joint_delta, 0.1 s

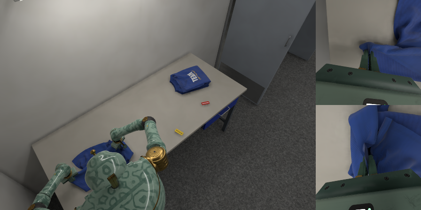R joints 73 33 -108 79 91 -66 -127, 482 -217 871, 8 -1 -100, -33 94 -3, 4. L joints 60 29 -87 75 84 -80 73, 488 181 870, 8 0 -100, -2 -100 0, 4. Torso joints 457. Base. Camera -331 39 2342, 49 -40 -77, -66 -76 -3

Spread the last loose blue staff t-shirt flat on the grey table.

R522518501541490486528498 L514520502547492486531496
